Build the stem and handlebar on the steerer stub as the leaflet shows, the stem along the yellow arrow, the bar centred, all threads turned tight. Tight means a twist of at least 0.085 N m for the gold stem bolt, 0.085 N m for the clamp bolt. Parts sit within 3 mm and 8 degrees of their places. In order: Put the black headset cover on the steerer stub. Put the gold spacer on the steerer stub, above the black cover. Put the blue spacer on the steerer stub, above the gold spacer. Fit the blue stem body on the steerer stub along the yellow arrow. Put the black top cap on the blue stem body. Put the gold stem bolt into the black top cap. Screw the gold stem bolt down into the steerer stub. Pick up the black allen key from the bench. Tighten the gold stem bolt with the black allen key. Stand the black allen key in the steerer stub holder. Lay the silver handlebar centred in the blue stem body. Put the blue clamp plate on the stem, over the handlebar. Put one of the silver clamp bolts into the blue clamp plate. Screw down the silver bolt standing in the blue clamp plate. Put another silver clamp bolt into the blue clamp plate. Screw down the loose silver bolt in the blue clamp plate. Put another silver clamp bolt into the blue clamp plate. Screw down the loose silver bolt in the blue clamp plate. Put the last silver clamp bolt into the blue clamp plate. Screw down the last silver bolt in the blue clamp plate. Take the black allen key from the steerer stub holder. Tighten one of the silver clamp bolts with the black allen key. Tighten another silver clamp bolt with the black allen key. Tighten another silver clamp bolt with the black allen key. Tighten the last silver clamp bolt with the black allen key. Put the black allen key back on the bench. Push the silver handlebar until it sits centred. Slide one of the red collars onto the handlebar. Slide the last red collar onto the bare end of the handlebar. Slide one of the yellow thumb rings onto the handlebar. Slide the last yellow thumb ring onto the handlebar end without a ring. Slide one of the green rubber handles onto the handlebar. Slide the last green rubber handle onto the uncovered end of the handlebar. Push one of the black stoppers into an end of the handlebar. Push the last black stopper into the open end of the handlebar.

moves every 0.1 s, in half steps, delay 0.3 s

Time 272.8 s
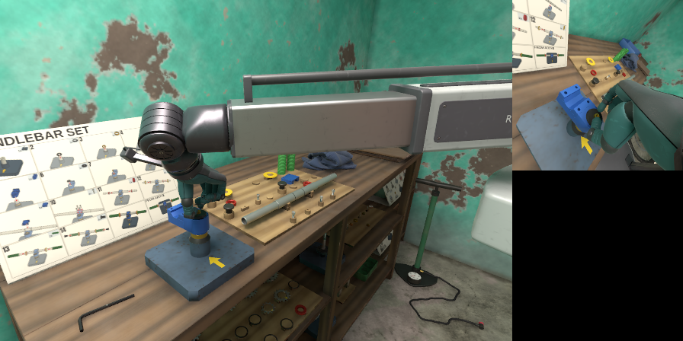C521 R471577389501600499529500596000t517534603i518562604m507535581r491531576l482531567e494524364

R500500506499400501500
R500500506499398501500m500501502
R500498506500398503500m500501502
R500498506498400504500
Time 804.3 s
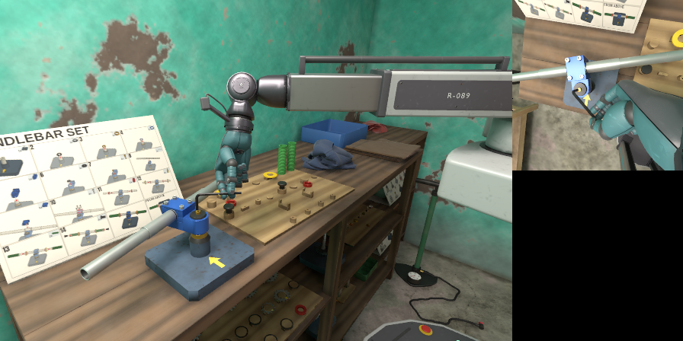C521 R487566393516549414466584542001t515541621i524559622m507554622r492529564l483531556e517517424

R503502503
R500502503
hold
R500500503m498489494
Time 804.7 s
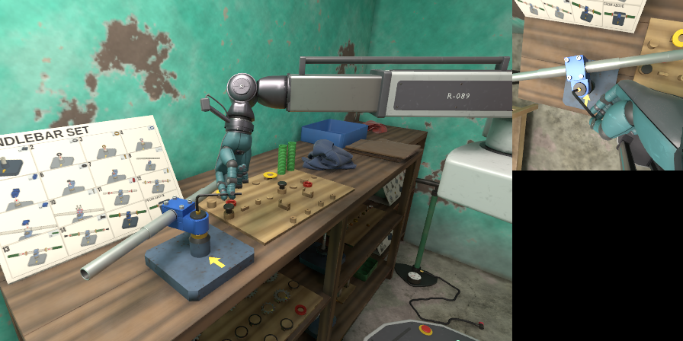C521 R487567393515549414466584542001t515541621i524559622m507554622r492529564l483531556e518518424

hold
R501502501
hold
R501500504
hold
R500500503
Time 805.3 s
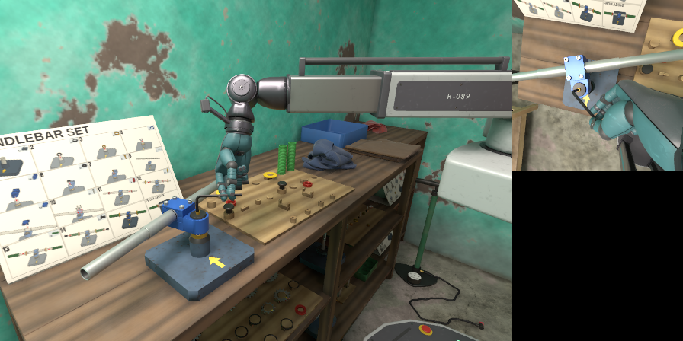C521 R487567393515549414466584542001t515540621i524559622m507554622r492529564l483531556e518518424

hold
hold
R501498504500494500500
R500498506500490500500
R498498504500492500500
